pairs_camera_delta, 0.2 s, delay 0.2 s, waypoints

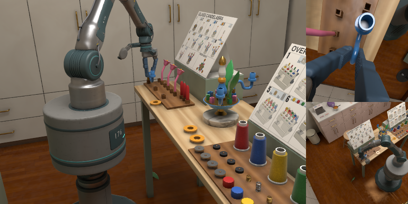R -27 -154 1794, 8 96 26, -96 15 -25, 12. Base. Camera 1330, -5 -93 -36

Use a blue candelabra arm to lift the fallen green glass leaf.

position x=-1 y=-4 z=+0 rotation rx=+0.4 ry=-0.1 rz=-0.1 grip=+10 | base forward=+0 left=+0 turn_left=+0.0
